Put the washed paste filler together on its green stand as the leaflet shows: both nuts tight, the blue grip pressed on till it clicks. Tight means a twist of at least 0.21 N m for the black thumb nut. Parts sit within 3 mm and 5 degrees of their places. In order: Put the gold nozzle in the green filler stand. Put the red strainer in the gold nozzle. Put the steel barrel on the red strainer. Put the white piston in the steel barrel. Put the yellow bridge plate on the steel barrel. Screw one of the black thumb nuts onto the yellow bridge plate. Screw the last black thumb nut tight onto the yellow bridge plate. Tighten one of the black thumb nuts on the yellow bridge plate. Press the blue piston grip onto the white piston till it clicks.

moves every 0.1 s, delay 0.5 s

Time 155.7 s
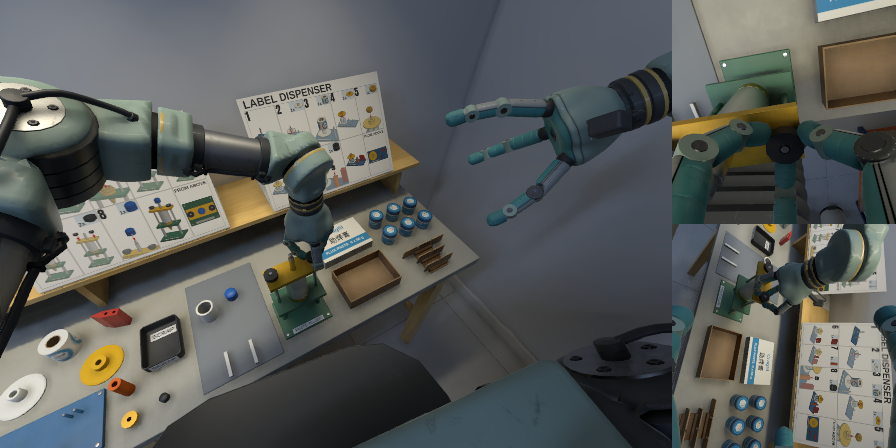C547 R550559331421560512484460590142t500418647i571541647m429541647e626507261 L487621338500600500573500568024t500520646i516490646m481491646e430535304

L499498498500503499500t500501500i500499500m499500500
L499498498500471500500t500502500i501499500m498499500
L499499498500450500500t500502500i502499500m498499500
L499499498500437500500
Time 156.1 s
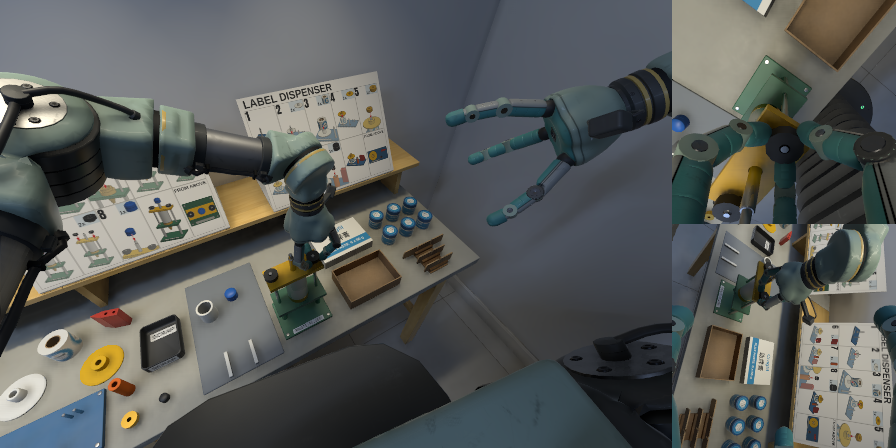C547 R550559331421560512484460590142t500418647i571541647m429541647e626507261 L487621338500600500600500498024t500520646i517490646m482491646e431534304

L499499499500434500500i500499499
L500499499500433500500
L500499499500435500500t500495500i497502500m504501500
L499499498500444500500t500496499i497503499m504501499
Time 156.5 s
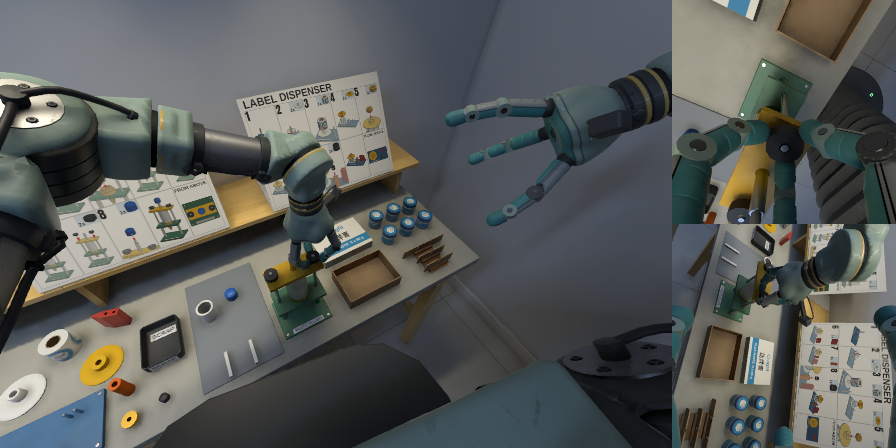C547 R550559331421560512484460590142t500418647i571541647m429541647e626507261 L487621338500600500600500498028t500523647i519489647m480490646e431534304

L499498498500461500500t500493497i492506496m509504496
L499498498500497500500t500490495i486507493m513508493
L499498498501531500500
L499498498501556500500
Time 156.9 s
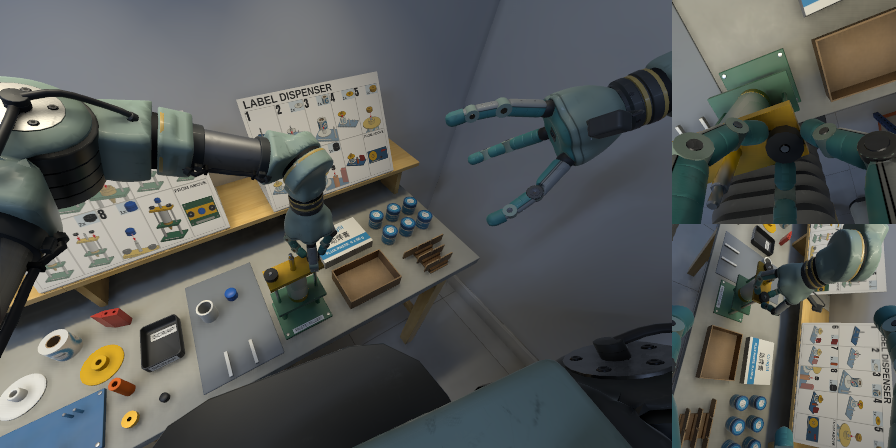C547 R550559332421560512484460590142t500418647i571541647m429541647e626507262 L487621338500600500572500569030t500523647i519488646m479489646e430535304

L500498498501565500500i489507495
L500498498500567500500
L500498498500567500500
L499498498500564500500
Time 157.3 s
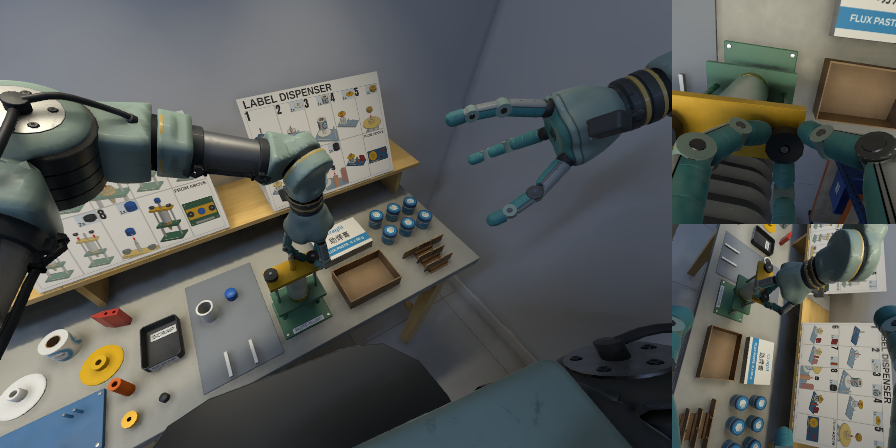C547 R550559331421560512484460590142t500418647i571541647m429541647e626507261 L487622337500600500545500589024t500520646i517490646m482490646e430536304

L499498498500556500500t500493497i492506496m509504496
L499498498500531500500t500498499i497502499m503501499
L499498498500502500500t500501500i501499500m499500500
L499498498500471500500t500502500i502499500m498499500
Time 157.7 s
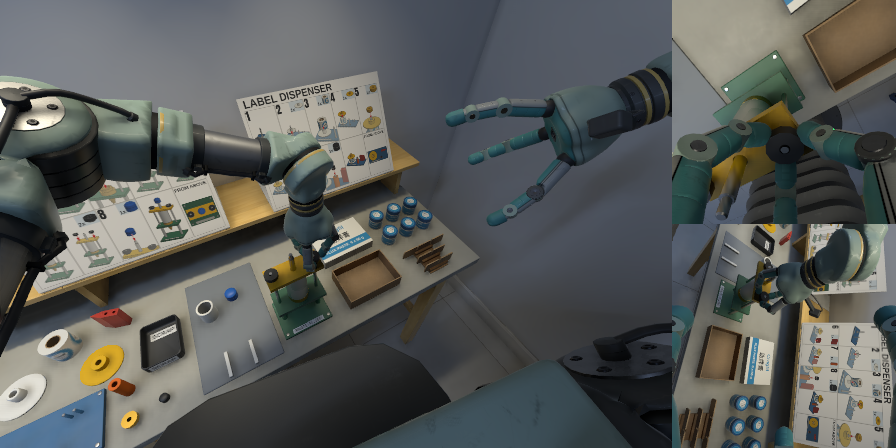C547 R550559331421560512484460590142t500418647i571541647m429541647e626507261 L487622337500600500594500535024t500520646i516489646m482491646e431535304

L499498498500450500500
L499498498500438500500
L499499499500433500500
L499499499500433500500e504500501
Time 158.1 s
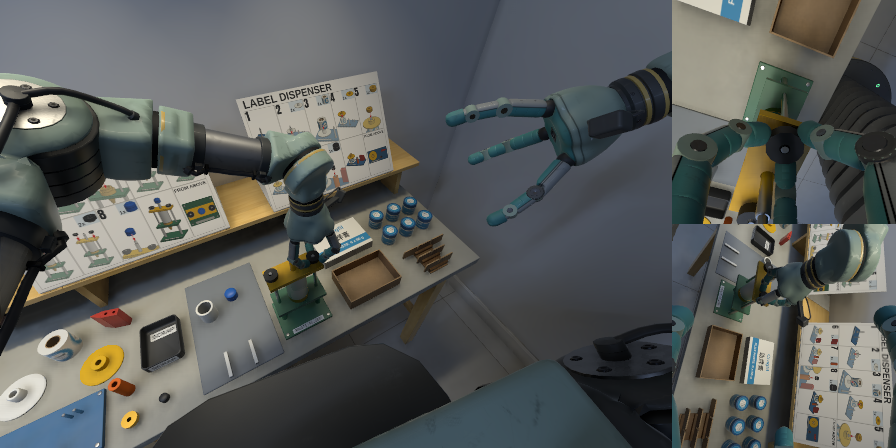C547 R550559331421560512484460590142t500418647i571541647m429541647e625507261 L487622338500600500598500479025t500521646i517489646m481491646e431534304

L499499499500436500500
L500498498501455500500
L500499498500476500500m501500500
hold
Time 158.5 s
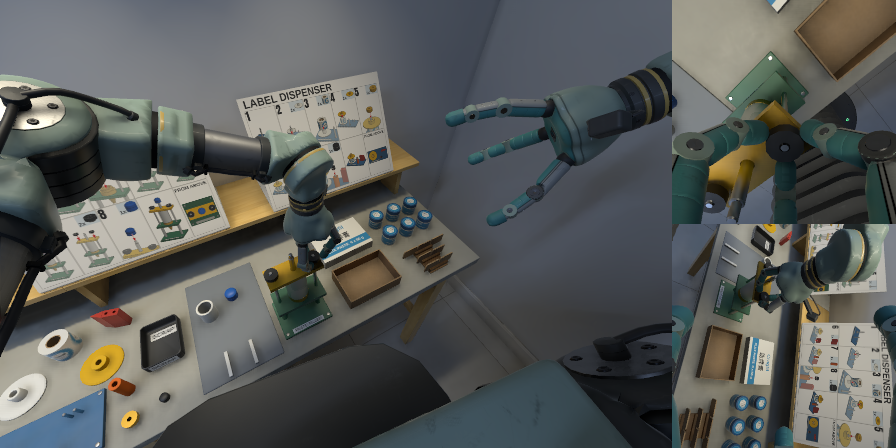C547 R550559331421560512484460590142t500418647i571541647m429541647e626507262 L487621338500600500594500535029t500523646i519489646m480490646e431534304

hold
hold
L499499498501490500500t500496501i497502501m500498501
L499499498501484500500
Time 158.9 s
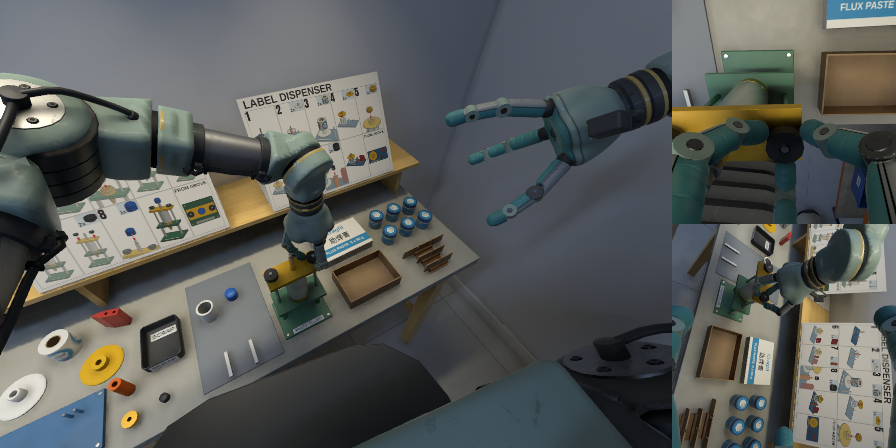C547 R550559332421560512484460590142t500418647i571541647m429541647e626507262 L487621338500600500551500586029t500523646i519489646m479490646e431534304

L499498498500504500500t500501500i500501500m500499500
L499498498500533500500t500497498i496503497m505503498
L500499498500556500500t500494496i492505495m510506496
L500499498500565500500t500490495i489506494m512507494
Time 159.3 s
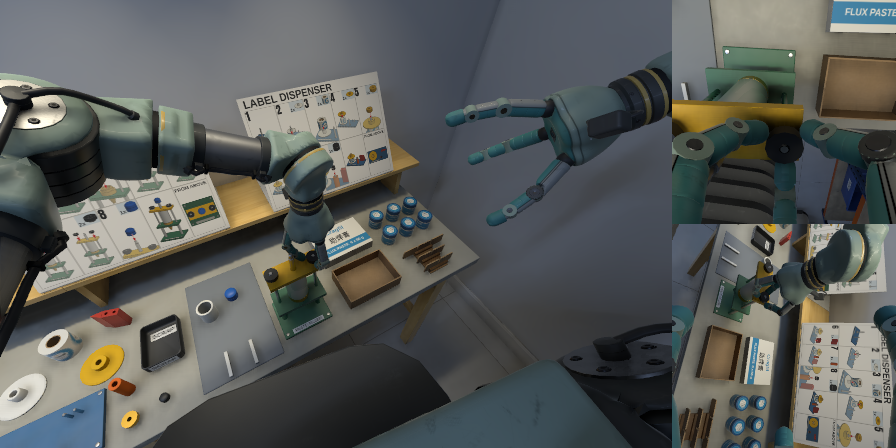C547 R550559332421560512484460590142t500418647i571541647m429541647e626507262 L487622338500600500548500588029t500523646i519489646m480489646e431534304

L500499498500567500500t500490495i489507494m512506494
L500498498500567500500
L499498498500563500500t500491496m511505495
L499498498500555500500t500493497i492505496m508504496
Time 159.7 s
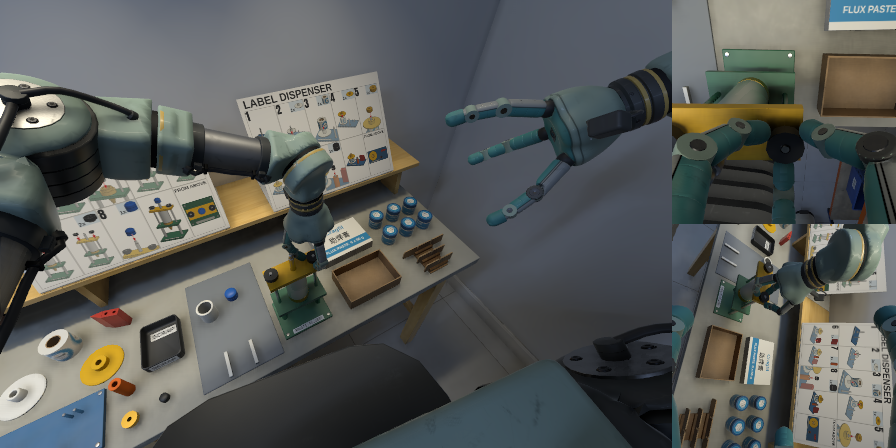C547 R550559331421560512484460590142t500418647i571541647m429541647e626507262 L486621338500600500559500581027t500522647i517490646m481489646e431534304

L499498498500531500500t500498499i497502499m503502499
L499498498500503500500t500501500i501500500m499500500
L499498498500471500500t500501500i501500500
L499498498500450500500
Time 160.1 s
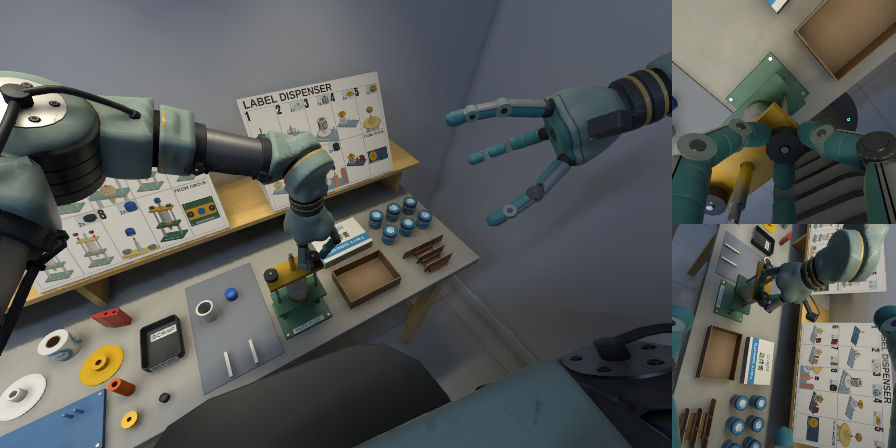C547 R550559331421560512484460590142t500418647i571541647m429541647e626507261 L487622337500600500599500515024t500520645i517490645m482490645e431534304

L499498499501438500500
L499499499501434500500
L499499499501433500500
L499499498500434500500t500502501i498501501m498499501
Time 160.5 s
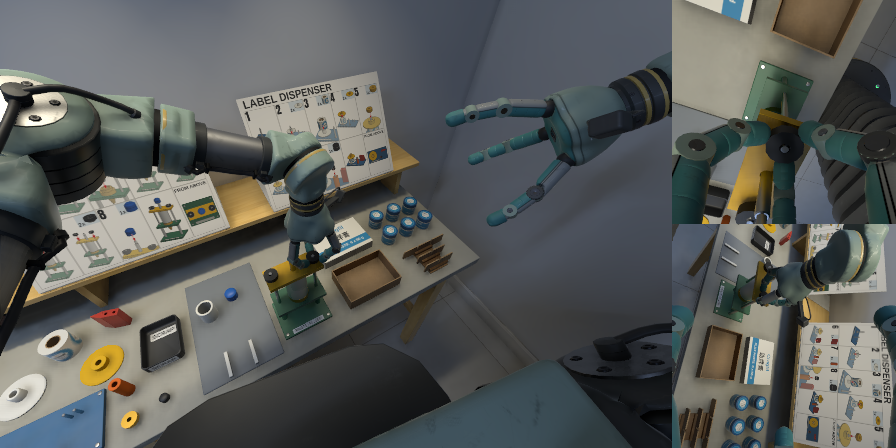C547 R550559331421560512484460590142t500418647i571541647m429541647e626507261 L487622337500600500599500485027t500522646i518489646m481489646e432533304

L500499498500444500500t500499500i498501500m502501500
L500499498500461500500t500494498i493504497m507504497
L500499498500497500500t500490496i488507494m513507494
L500499499500532500500t500492497i490505495m510507495
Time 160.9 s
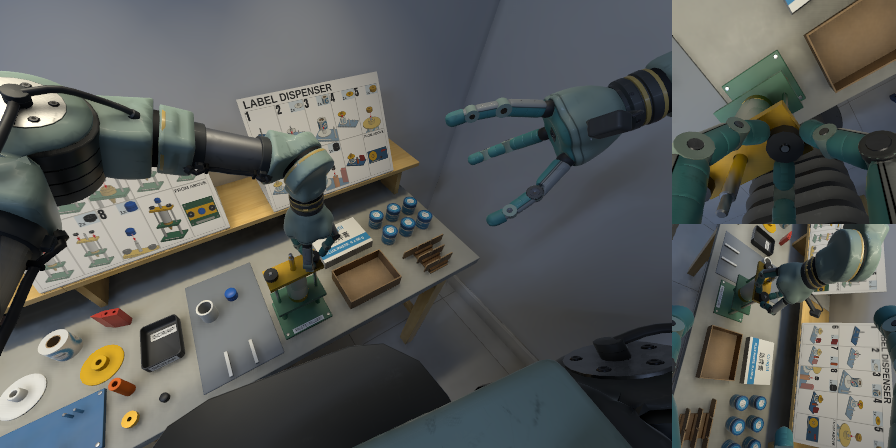C547 R550559331421560512484460590142t500418647i571541647m429541647e626507262 L487621338500600500585500553028t500523646i519490646m481489646e431534304

L500499499500556500500t500495498i492503496m507505497
L500498498500565499500
L500498498500567499500m508505496
L500498498500567499500t500493498i491506496m510506496
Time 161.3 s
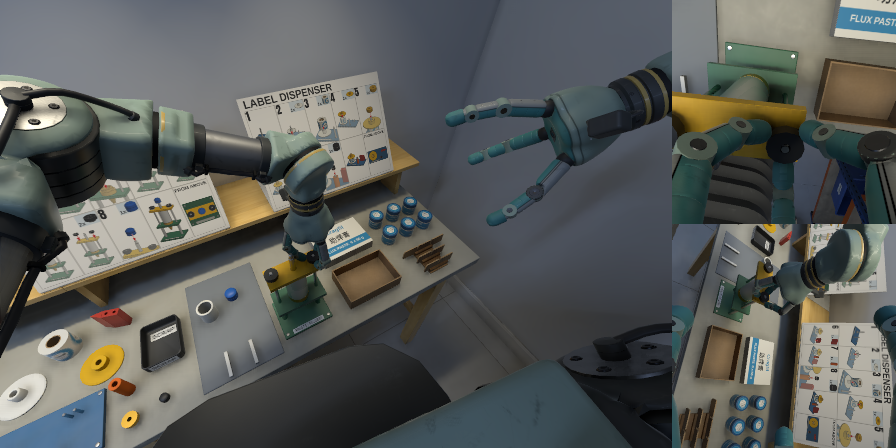C547 R550559332421560512484460590142t500418647i571541647m429541647e626507262 L487622338500600500539500592026t500522646i518491646m482488646e431535304

L499498498500563500500t500492497i490506495m511506495
L499498498501555500500t500494497i492505496m509505496
L499498497500531500500t500498499i497502499m503502499
L499498498500502500500t500501500i501499500m499500500
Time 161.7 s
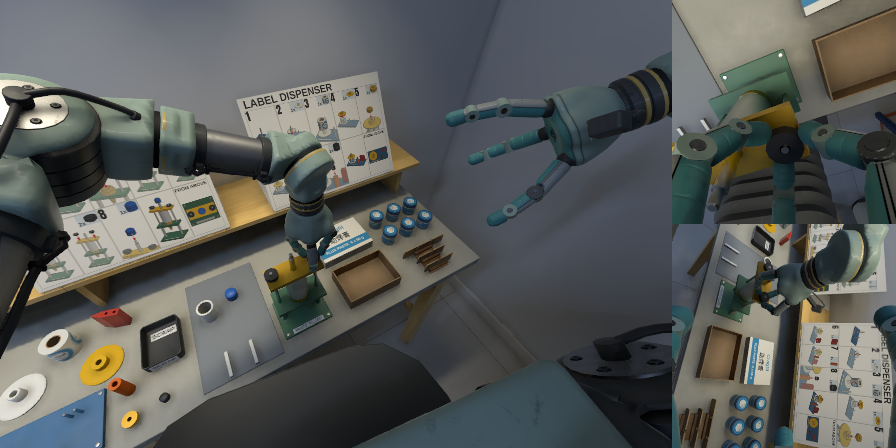C547 R550559331421560512484460590142t500418647i571541647m429541647e626507261 L487622338500600500585500552025t500521646i517490646m482489646e431534304

L499498498500471500500m499499500
L499499498500450500500
L499499498500438500500
L499499498500434500500
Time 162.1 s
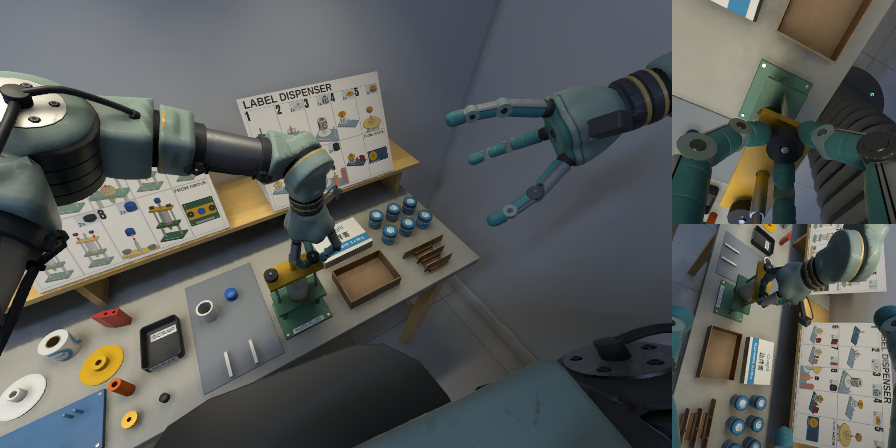C547 R550559331421560512484460590142t500418647i571541647m429541647e626507261 L487622338500600500599500483025t500521646i517490646m482490646e431534304

L499499499500433500500
L499499499500435500500t500501501i501499501m502501501
L499499499500444500500m503502501
L500499498501461500500m500500501
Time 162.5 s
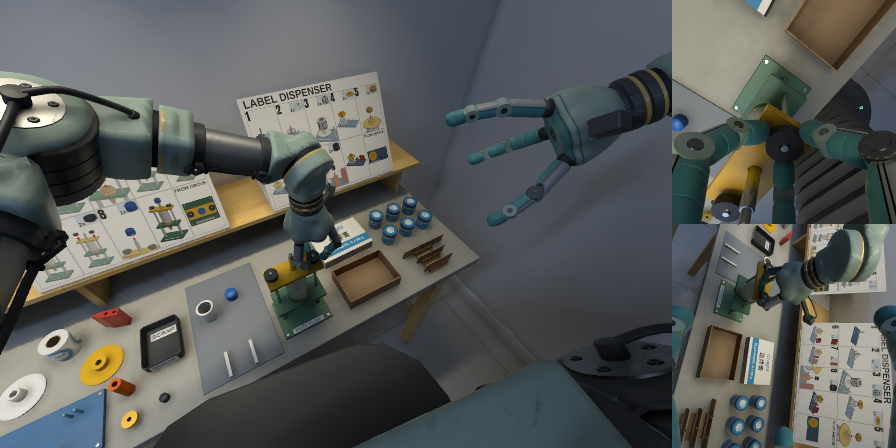C547 R550559331421560512484460590142t500418647i571541647m429541647e626507262 L487622338500600500599500517028t500523646i519489646m481489646e431534304

L500499498501496500500t500496499i496503498m504503498
L500499499500532500500t500492497i490506496m509506495
L499498499500556500500t500489495i486508493m512508493
L499498499500565500500t500494497i493505497m508504496
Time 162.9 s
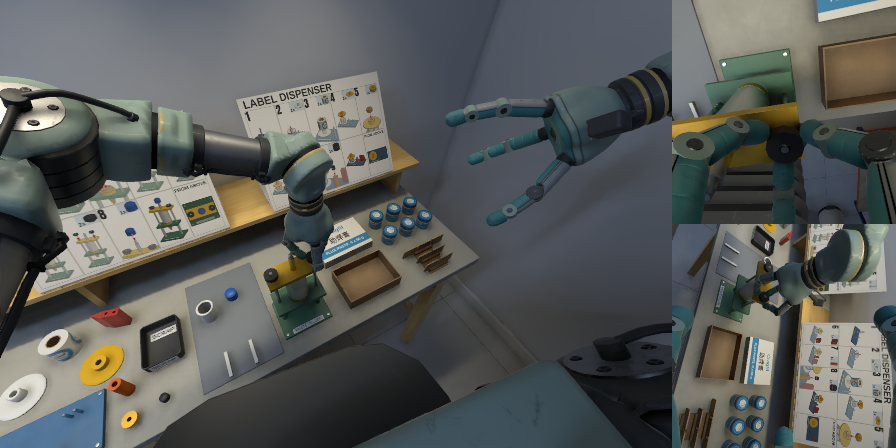C547 R550559331421560512484460590142t500418647i571541647m429541647e626507262 L487622338500600499558500581029t500523646i519489646m481488646e431535304

L499498499501567500500i493505497m509504496
L499498498501567500500t500493497i492506496m510504495
L500498498500564500500t500492497i491507495m512505494
L500498498500555500500t500493497i492505496m509504495
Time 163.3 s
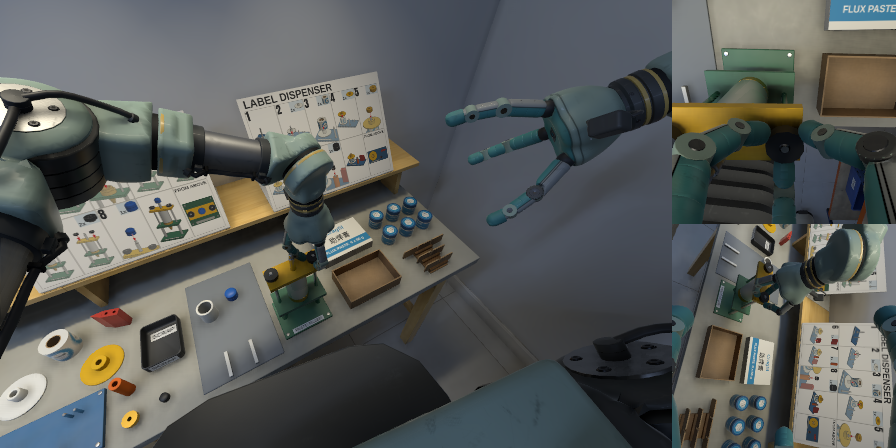C547 R550559332421560512484460590142t500418647i571541647m429541647e626507262 L487622338500600500559500581025t500521646i517490646m482490646e430535304

L500498498500531500500t500498499i497502499m503501499
L499497498500502500500t500501500i500499500m499500500
L499497498500471500500t500502500i501499500m498500500
L499498498500450500500m499500500
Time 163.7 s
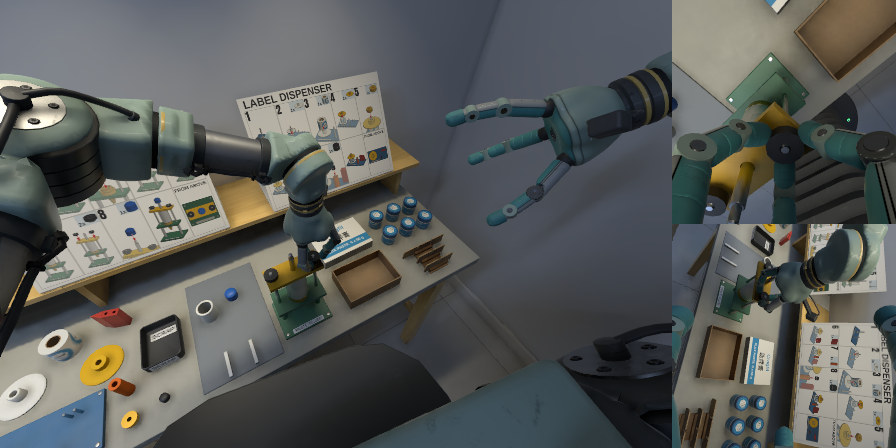C547 R550559331421560512484460590142t500418647i571541647m429541647e626507262 L487622338500600500599500515025t500521646i517490646m482490646e431534304

L499499498500438500500
L499499498500434500500
L499499499500433500500
L499499499500436500500
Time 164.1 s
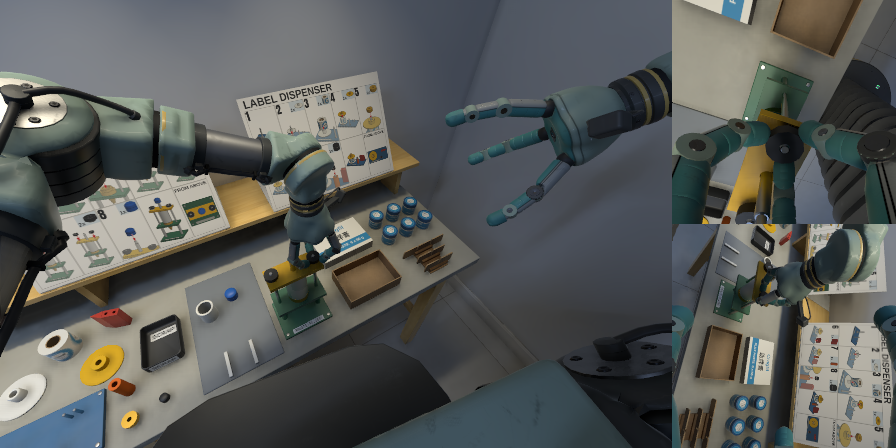C547 R550559331421560512484460590142t500418647i571541647m429541647e626507261 L487622337500600500599500485027t500522646i518489646m482489646e431534304

L500499499500455500500
L500499499501476500500t500499500
hold
hold
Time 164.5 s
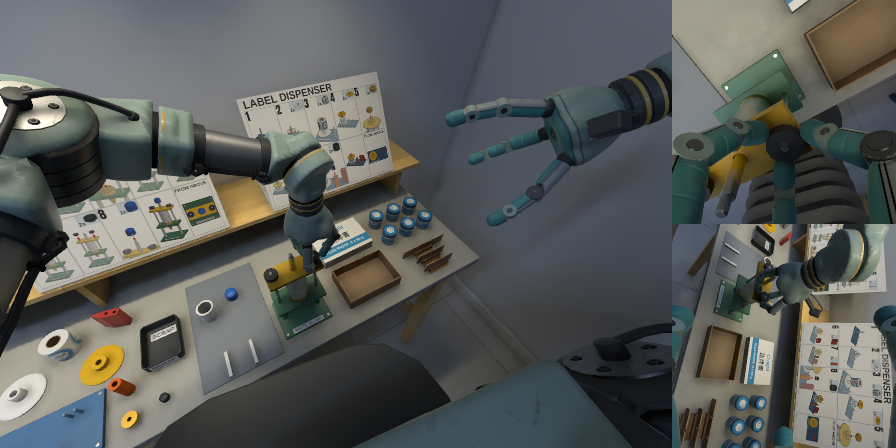C547 R550559331421560512484460590142t500418647i571541647m429541647e626507262 L487622338500600500585500553029t500523646i518488646m481489646e431534304

L499498498500500500500
L499498498500499500500t500498501i502500501m499499501
L499499498500490500500t500497501
L499499498500485500500t500496501
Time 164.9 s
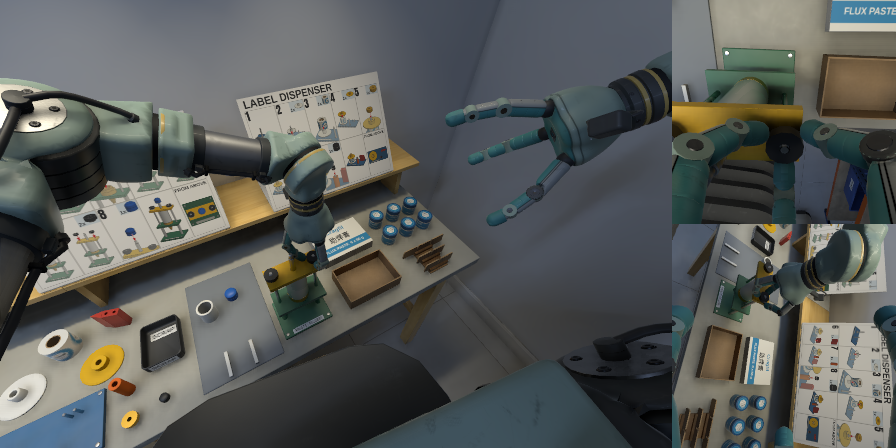C547 R550559332421560512484460590142t500418647i571541647m429541647e626507262 L487622338500600500549500587029t500523646i518488646m480489646e431535304

L499499498500504500500t500498498i496503498m505503498
L499499498500533500500t500494496i490506495m510506495
L499499498500556500500t500491495i486508493m514508493
L499499498500565500500i489507495
L499498498500567500500t500491496m512505495
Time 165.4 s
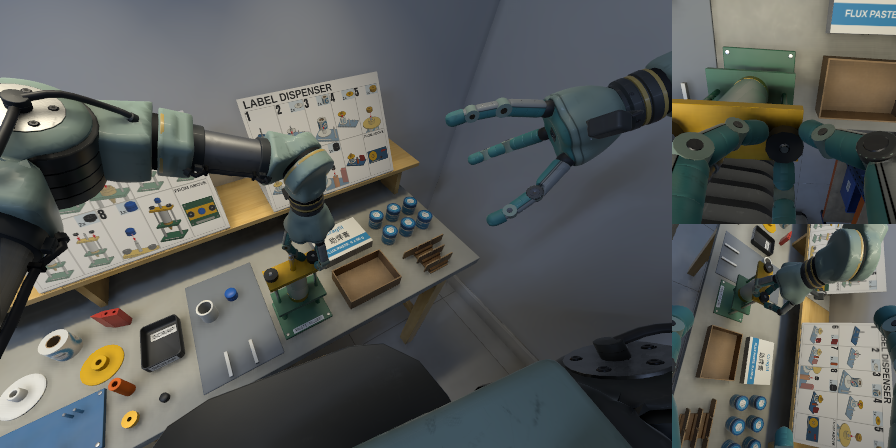C547 R550559332421560512484460590142t500418647i571541647m429541647e626507262 L487622338500600500546500589029t500522647i519488646m480488647e430535304

L500498498500567500500
L500498498500563500500
L499498498500555500500t500493497i493505496m509503496
L499498498500531500500t500498499i497502499m503502499
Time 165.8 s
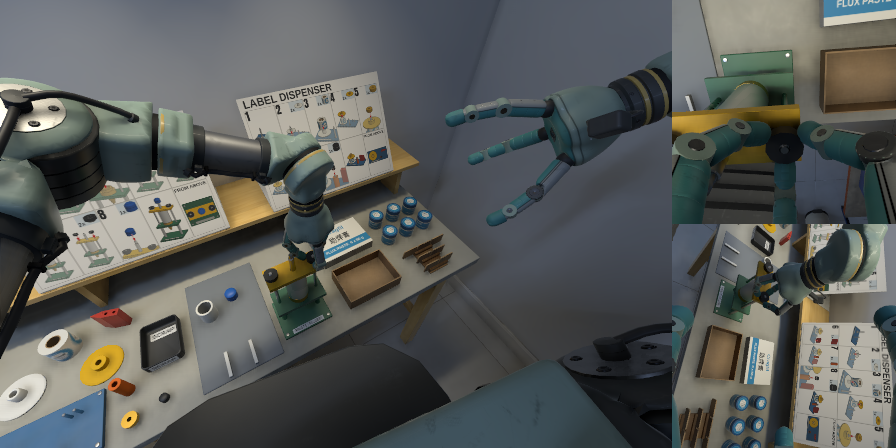C547 R550559331421560512484460590142t500418647i571541647m429541647e626507261 L487622338500600500566500575025t500521646i517490645m481491646e430535304

L499498498500503500500t500501500i501500500m499500500
L499498498500471500500t500502500i501499500
L499498498500450499500t500501500
L499499499500437499500
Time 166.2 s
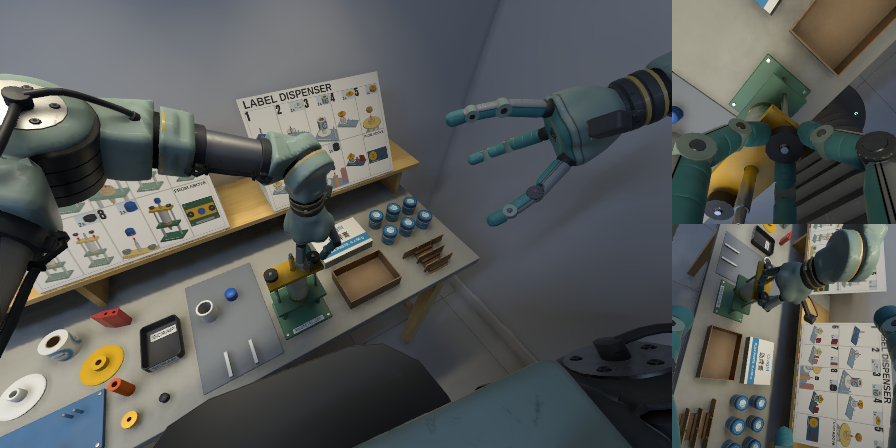C547 R550559331421560512484460590142t500418647i571541647m429541647e626507261 L487622337500600500600500506024t500520646i517490645m482491646e431534304

L499499499500434500500
L500499499500433500500e504501501
L500499499500435500500t500501501i498501501m499498501
L500499498500444500500i498502501
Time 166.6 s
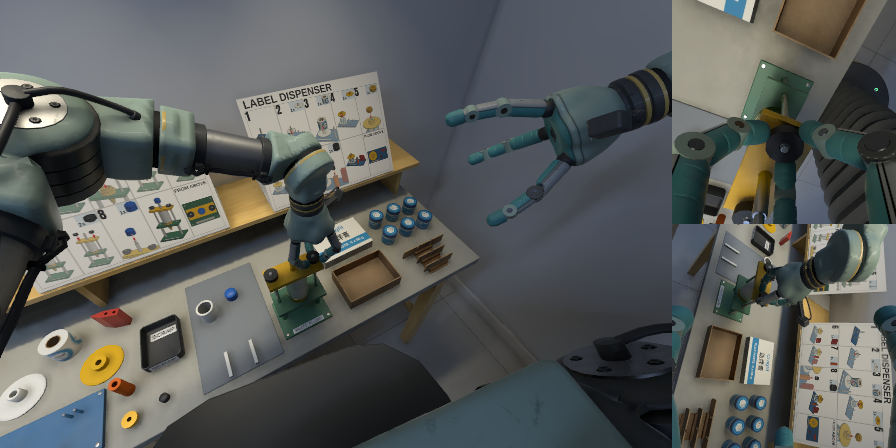C547 R550559331421560512484460590142t500418647i571541647m429541647e626507261 L487622337500600500600500490028t500522646i519490646m481490646e431534304

L499499498500461500500i500501500
L499499498500497500500t500496499i496502498m505503498
L499499498500532500500t500492496i491505495m511506495
L500499498501556500500t500489495i487507493m514508493
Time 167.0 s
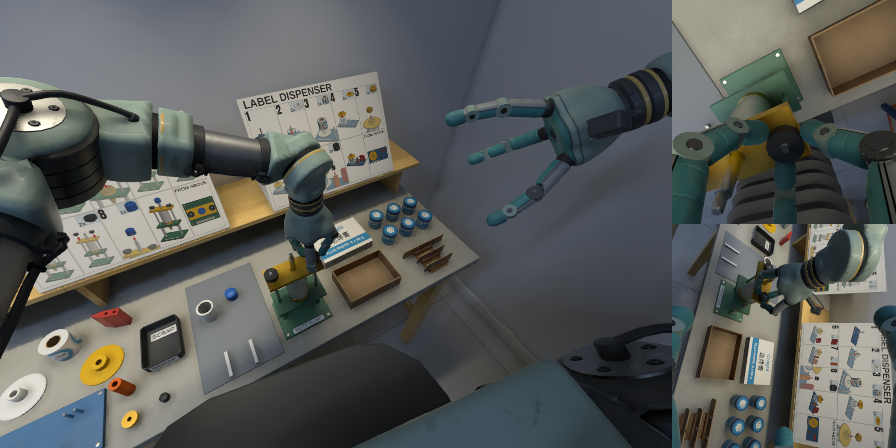C547 R550559332421560512484460590142t500418647i571541647m429541647e626507262 L487622338500600500579500562029t500523646i519489646m480490646e431535304

L500498499501565500500t500493497i490506495m511505495
L500498499501567500500t500493497
L499497498500566500500t500492497i489507495m512506495
L499498498500563500500
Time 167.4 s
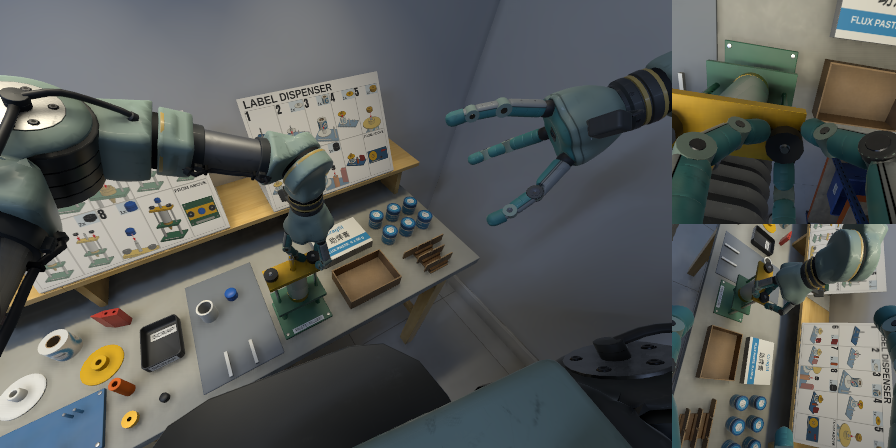C547 R550559332421560512484460590142t500418647i571541647m429541647e626507262 L487622338500600500540500591029t500523647i519490646m480489647e431535304

L499498498500555500500t500494498i492505496m509504496
L500498498500531500500t500498499i497501499m503501499
L500498498500503500500t500501500i500499500m499499500
L499498498500471500500i500499500
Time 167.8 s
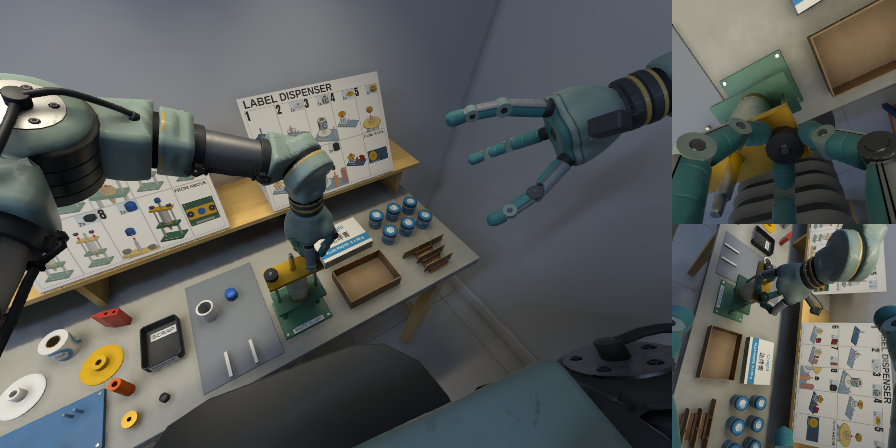C547 R550559331421560512484460590142t500418647i571541647m429541647e626507261 L487622338500600500590500544025t500521645i517490645m482490646e431534304

L499498498500450500500
L499498498500438500500
L499499499500434500500
L499499499500433500500
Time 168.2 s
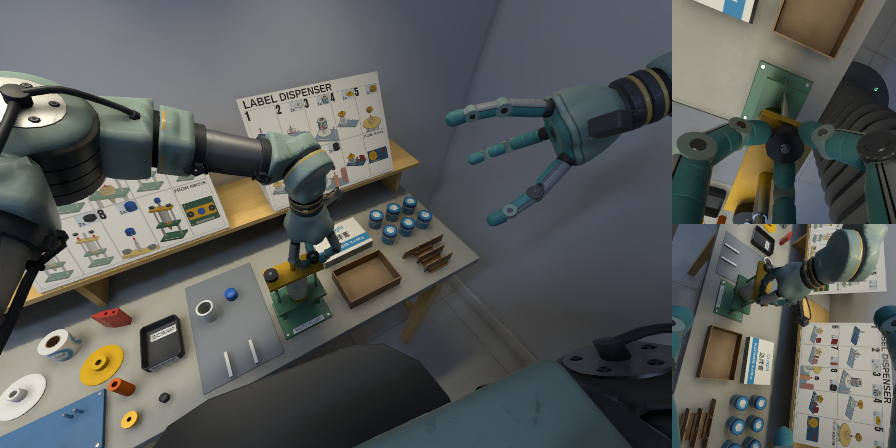C547 R550559331421560512484460590142t500418647i571541647m429541647e626507261 L487622337500600500598500480025t500521646i518490646m482490646e431534304

L499499499500434500500t500497501i497501501m502501501
L500499498500444500500t500501500i500499500m499500500
L500499498500461500500t500497499i495503498m505503498
L499499498501497500500t500494497i490506495m510506495
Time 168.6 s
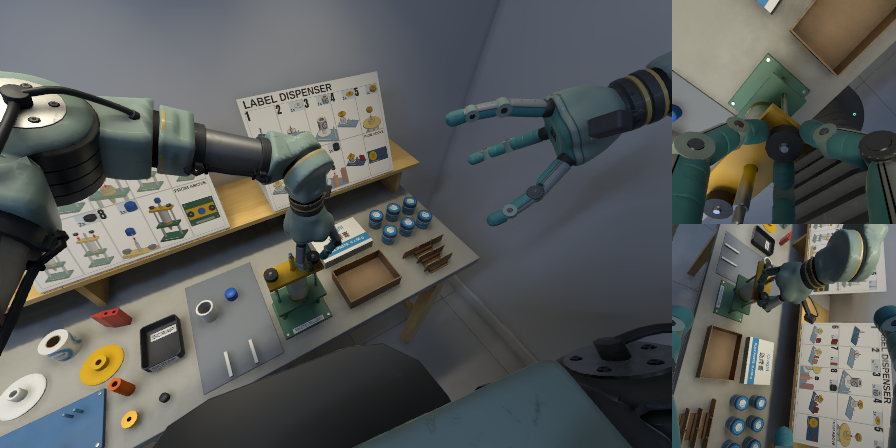C547 R550559331421560512484460590142t500418647i571541647m429541647e626507262 L487622338500600500597500526028t500523646i519489646m481489646e431534304

L499499498501532500500t500492497i489506495m510507495
L499498499501556500500
L500498499500565500500t500495498i493504497m507503497
L500498499500567500500m508502497
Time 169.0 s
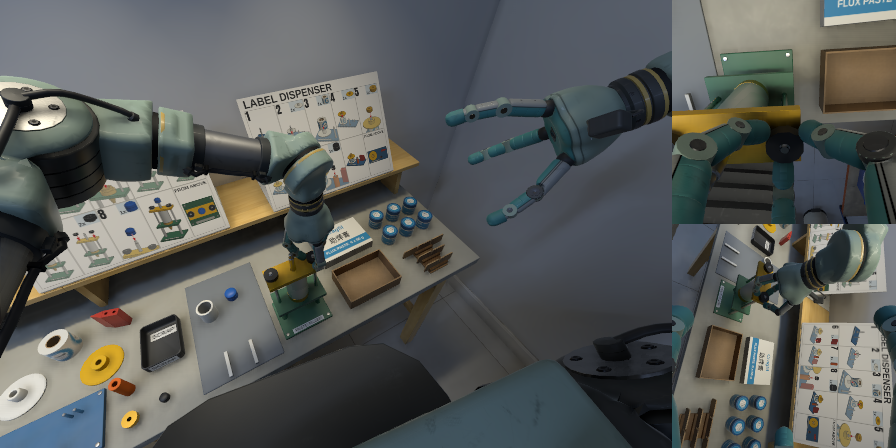C547 R550559332421560512484460590142t500418647i571541647m429541647e626507262 L487622338500600500551500586027t500522647i518489647m481488647e431535304

L500498498500567500500t500494498i493506496m510503496
L500498498500563500500t500493497i491507495m511504495
L500498498500555500500t500494497i493506496m509504496
L499498498500531500500t500498499i497502499m503501499
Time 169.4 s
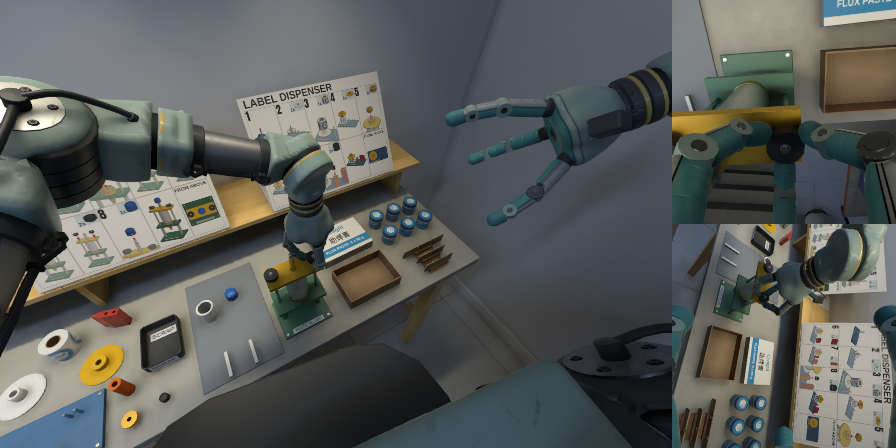C547 R550559331421560512484460590142t500418647i571541647m429541647e626507262 L487622337500600500566500575025t500521646i516490646m482491646e431535304

L499498498500503500500t500501500i500499500m499500500
L499498498500471500500t500502500i501499500m498499500
L499498498500450500500
L499499498500438500500
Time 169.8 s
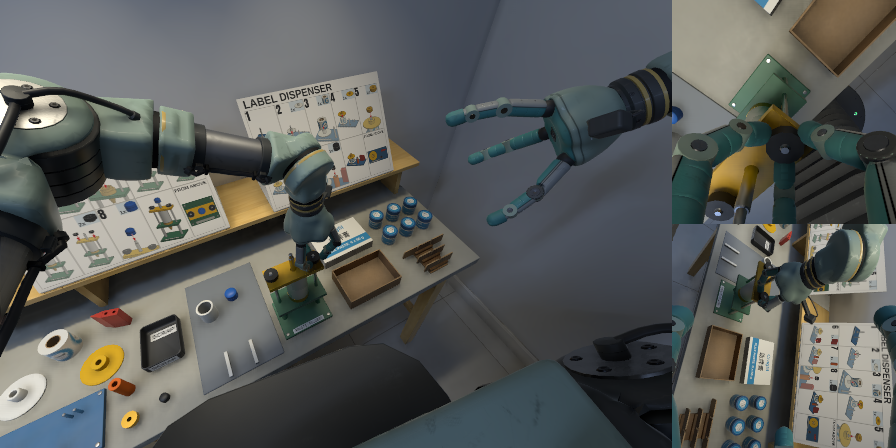C547 R550559331421560512484460590142t500418647i571541647m429541647e626507261 L487622338500600500600500506025t500521646i517490646m482490646e431534304

L499499498500434500500
L500499498500433500500t500499500
L500499499500436500500
L499499499501455500500
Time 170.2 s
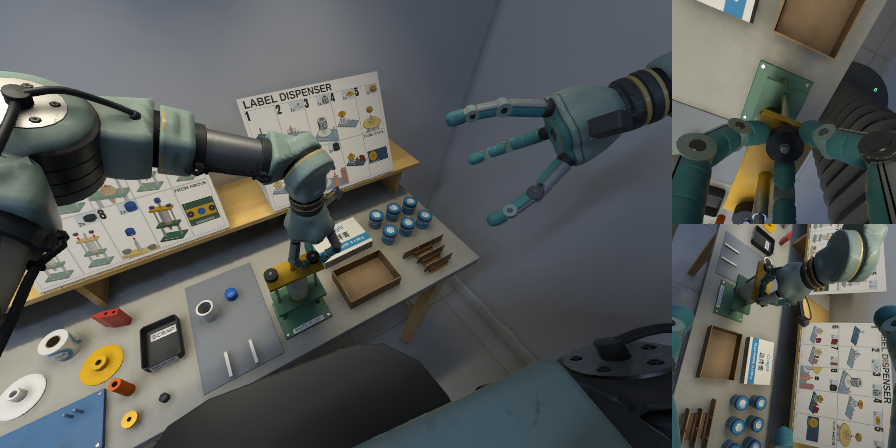C547 R550559331421560512484460590142t500418647i571541647m429541647e626507261 L487622338500600500600500490028t500522646i518489646m481489646e431534304

L499499499501476500500
hold
Lm501501500
hold
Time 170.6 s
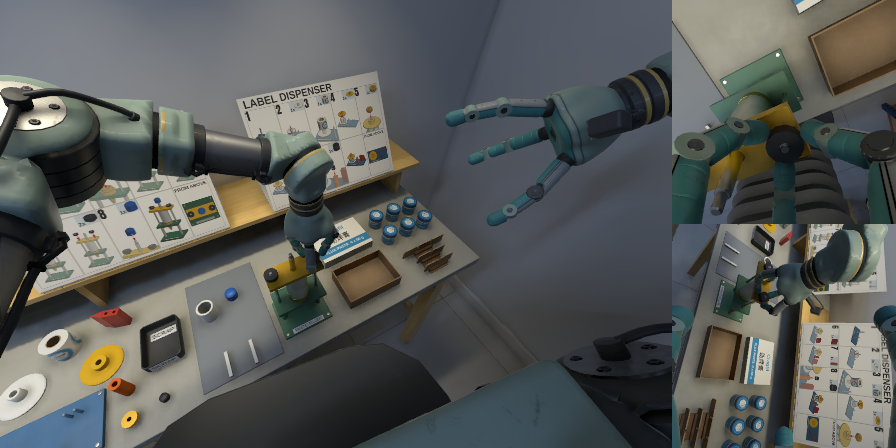C547 R550559331421560512484460590142t500418647i571541647m429541647e626507262 L487622338500600500579500562029t500523646i519489646m480489646e431535304

Lt500498501i501500500m502501501
L499498498500501500500t500497501m499499501
L499499498500504500500t500497501
L499499498500513500500t500498499i494503498m505503498
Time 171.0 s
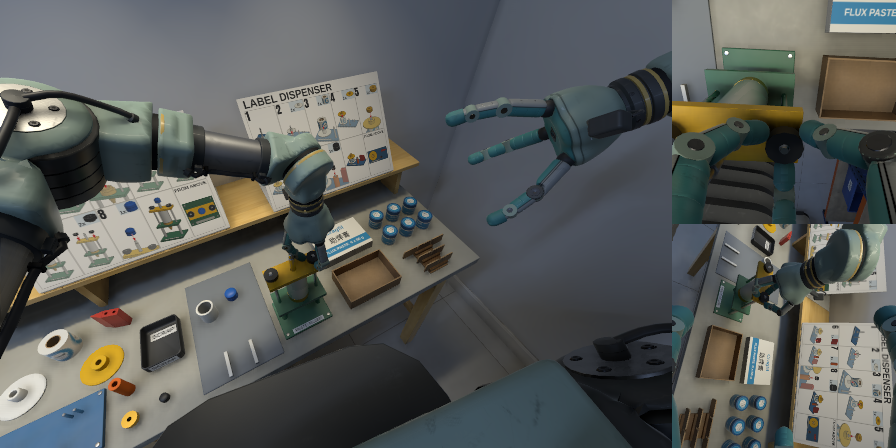C547 R550559331421560512484460590142t500418647i571541647m429541647e626507262 L487622338500600500548500587029t500522646i519489646m480489646e430535304

L499499498500524500500t500494497i490506496m510506496
L499499498500540500500t500493496i488507495m512507495
L500499498500554500500t500491495i489507494m513506494
L500498498500563500500t500490495i489508494m514505493
L500498498500566500500
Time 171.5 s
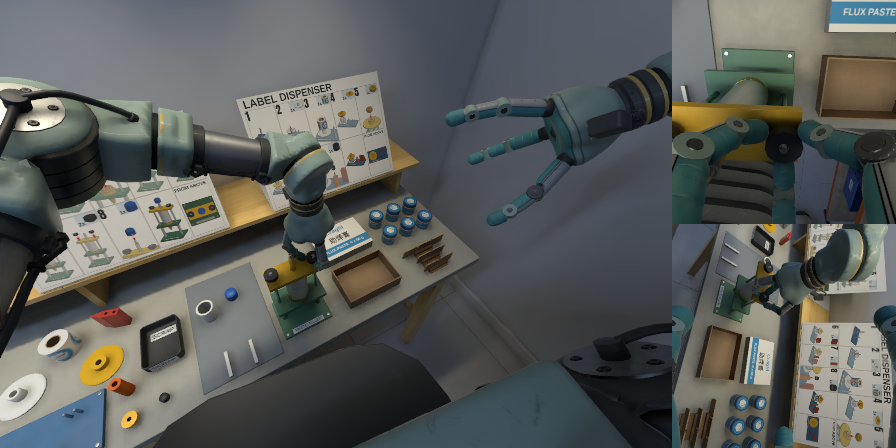C547 R550559332421560512484460590142t500418647i571541647m429541647e626507262 L487622338500600500551500586029t500521647i519489646m479488647e430535304

L500498498500564500500i489509494
L499498498500556500500t500492497i492507496m511504496
L499498498500531500500t500497499i497503499m504501499
L499498498500505500500t500501500i501500500m500499500
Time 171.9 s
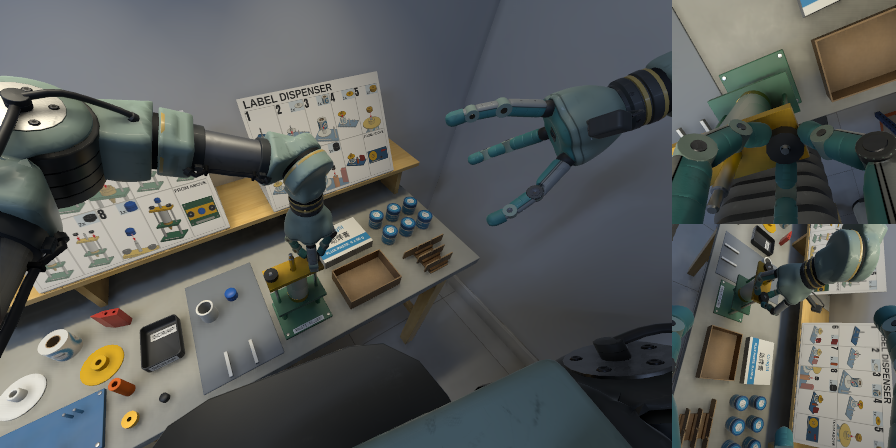C547 R550559331421560512484460590142t500418647i571541647m429541647e626507261 L487622338500600500585500552024t500521646i516490645m481491646e431535304

L499498498500486500500t500502500i502500500m499498500
L499498498500479500500
L499499498500477500500
L499499498500477500500
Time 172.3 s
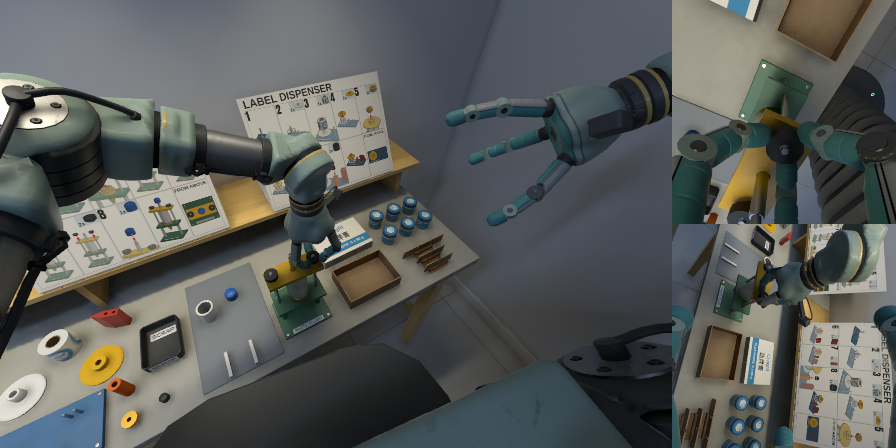C547 R550559331421560512484460590142t500418647i571541647m429541647e626507261 L487622338500600500599500483024t500521646i516489646m481492646e431534304

L499499498500478500500
L500499498501478500500t500499500i499500499
L500499498501478500500
L499499499500478500500i498501499
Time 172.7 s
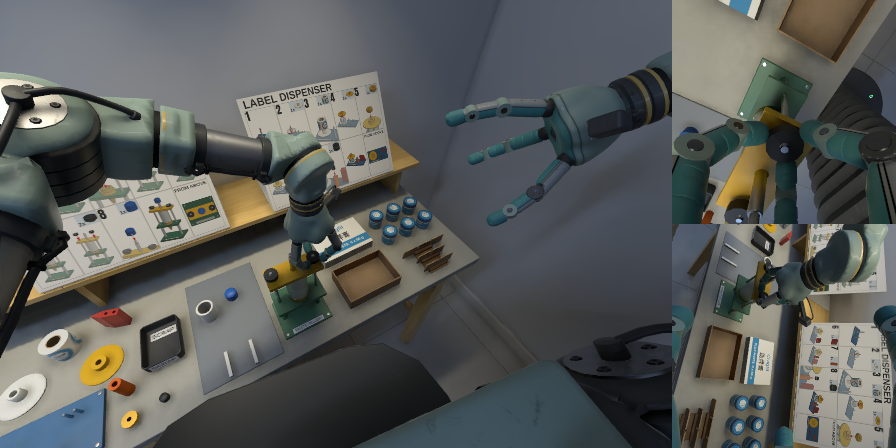C547 R550559331421560512484460590142t500418647i571541647m429541647e626507262 L487622338500600500600500496029t500523646i518488646m480491646e431534304

L499498499500478500500
L499498499500478500500
L499498498500478500500
L499499498500475500500
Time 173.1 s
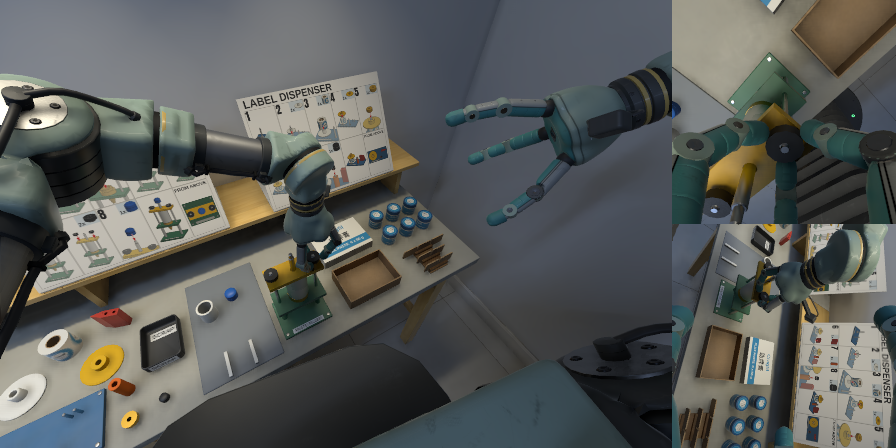C547 R550559331421560512484460590142t500418647i571541647m429541647e626507262 L487622337500600500597500523029t500523646i518489646m480490646e431534304

L499499498500463500500i498500500
L500499498501450500500t500501500i502499501m503500500e502499500
L500499498501450500500m504500500
L500499498500462500500
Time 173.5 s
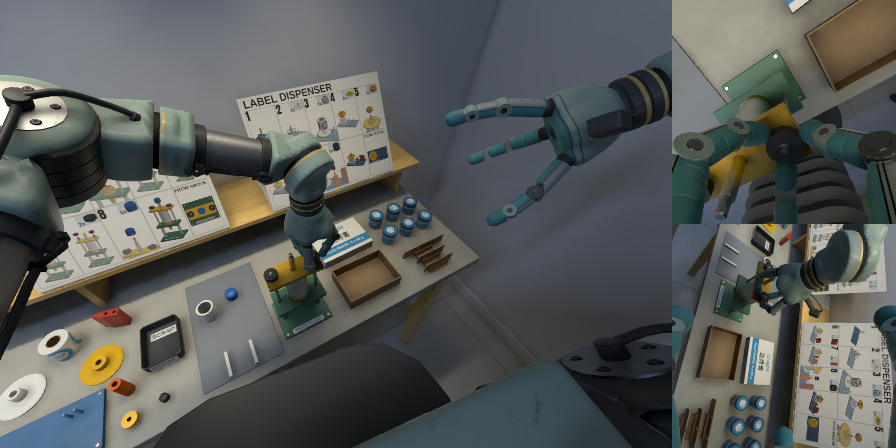C547 R550559331421560512484460590142t500418647i571541647m429541647e626507262 L487622338500600500588500548028t500522646i518489645m479490646e431535304

L499499499500497500500t500497499i497502499m503501499
L499499499500531500500t500491497i489507495m510506495
L499499499500556500500
L499499499500565500500t500494498i492505497m509505496
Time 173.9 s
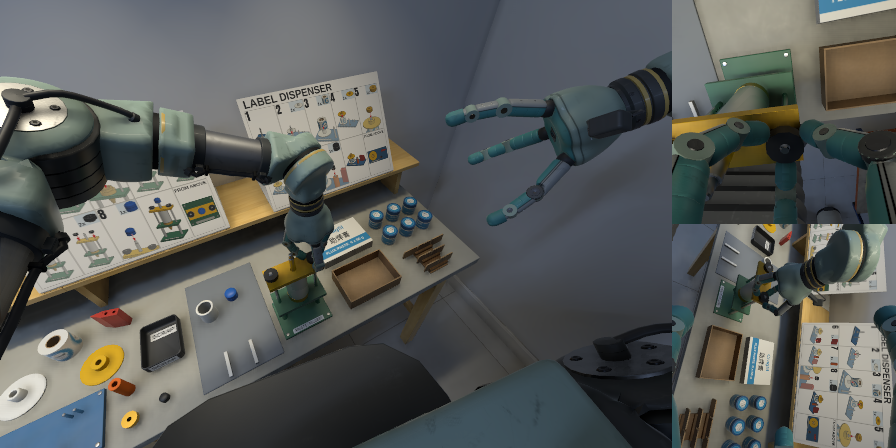C547 R550559331421560512484460590142t500418647i571541647m429541647e626507261 L487622337500600500557500582028t500523646i518489646m480490646e431535304

L499498499500567499500t500493497i492508496m512504495
L500498498500567499500t500491496i492510494m515503493
L499498498500564500500t500489495i491513493m518503492
L500498498500557500500t500491496i492509495m514504494
